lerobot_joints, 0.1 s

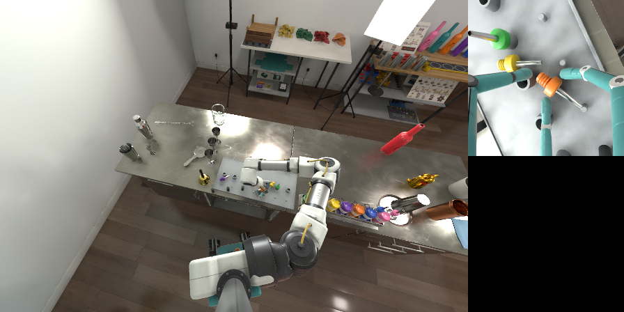R joints 74 47 -104 110 -122 92 154, 397 -268 33, 5 -40 -91, -10 91 -40, 46, tips 0 -29 199, 25 15 199, -25 15 199. Torso joints 540. Base. Camera 41 -20 1148, 49 -8 -87, -17 -98 0
{"j1.pos": 73.8, "j2.pos": 47.3, "j3.pos": -103.9, "j4.pos": 110.4, "j5.pos": -121.7, "j6.pos": 91.7, "j7.pos": 153.8, "grip.pos": 26, "thumb_x.pos": 0.0, "thumb_y.pos": -28.9, "thumb_z.pos": 199.2, "index_x.pos": 25.0, "index_y.pos": 14.9, "index_z.pos": 199.2, "middle_x.pos": -25.4, "middle_y.pos": 14.9, "middle_z.pos": 199.4, "t1.pos": 540.0, "forward.pos": 0.0, "left.pos": 0.0, "turn_left.pos": 0.0}

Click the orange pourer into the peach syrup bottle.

{"j1.pos": 73.8, "j2.pos": 47.4, "j3.pos": -103.9, "j4.pos": 110.5, "j5.pos": -121.7, "j6.pos": 91.6, "j7.pos": 153.8, "grip.pos": 25, "thumb_x.pos": 0.0, "thumb_y.pos": -29.1, "thumb_z.pos": 198.8, "index_x.pos": 23.0, "index_y.pos": 13.9, "index_z.pos": 200.2, "middle_x.pos": -23.4, "middle_y.pos": 13.9, "middle_z.pos": 200.4, "t1.pos": 540.0, "forward.pos": 0.1, "left.pos": -0.1, "turn_left.pos": 0.0}
